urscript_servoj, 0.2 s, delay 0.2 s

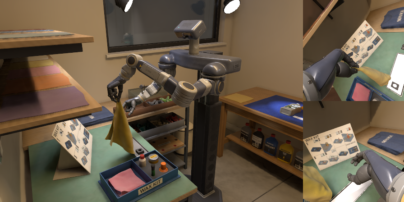R joints 97 50 -125 138 -12 -70 126, 419 -211 1001, 62 44 -64, 58 -82 0, 35, tips 16 23 124, 23 73 125, 6 73 125, -10 40 65, -21 39 59. L joints 15 98 -66 76 76 -81 24, 552 -26 1186, 0 1 -100, -80 60 1, 0, tips 13 -39 126, 25 -47 125, 7 -50 125, -10 -43 56, -22 -42 51. Torso joints 617. Base. Camera 955 988 1576, -49 -80 -35, -85 53 -3
servoj([1.6977, 0.8736, -2.1880, 2.4151, -0.2066, -1.2201, 2.2072]) # right
rq_move(163) # right
set_thumb([0.016, 0.023, 0.124]) # right
set_index([0.023, 0.073, 0.125]) # right
set_middle([0.006, 0.073, 0.125]) # right
set_ring([-0.010, 0.040, 0.065]) # right
set_little([-0.021, 0.039, 0.059]) # right
servoj([0.2667, 1.7045, -1.1558, 1.3346, 1.3326, -1.4217, 0.4198]) # left
rq_move(255) # left
set_thumb([0.013, -0.039, 0.126]) # left
set_index([0.025, -0.047, 0.125]) # left
set_middle([0.007, -0.050, 0.125]) # left
set_ring([-0.010, -0.043, 0.056]) # left
set_little([-0.022, -0.042, 0.051]) # left
set_torso([0.617])
set_base([0.000, 0.000, 0.0000])

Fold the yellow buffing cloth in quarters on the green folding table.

servoj([1.6272, 0.9833, -2.1214, 2.3895, -0.1085, -1.1235, 2.2462]) # right
rq_move(159) # right
set_thumb([0.015, 0.021, 0.124]) # right
set_index([0.023, 0.072, 0.125]) # right
set_middle([0.006, 0.073, 0.126]) # right
set_ring([-0.010, 0.040, 0.066]) # right
set_little([-0.021, 0.039, 0.060]) # right
servoj([0.2798, 1.6702, -1.1116, 1.2928, 1.4227, -1.4022, 0.1625]) # left
set_thumb([0.017, -0.065, 0.115]) # left
set_index([0.020, -0.038, 0.121]) # left
set_middle([0.005, -0.040, 0.120]) # left
set_ring([-0.010, -0.043, 0.055]) # left
set_little([-0.021, -0.041, 0.051]) # left
set_base([0.000, 0.000, 0.0002])
